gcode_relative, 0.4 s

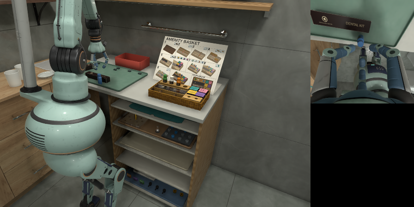R 293 145 955, 0 -1 -100, -39 -92 1, 40, tips 0 -28 146, 24 14 147, -24 14 147. Base. Camera -613 -718 1390, 77 40 -50, 47 -88 2

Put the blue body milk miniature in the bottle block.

G91 G1 X-1.2 Y2.1 Z0.3 A0.0 B0.0 C0.0 S40.3
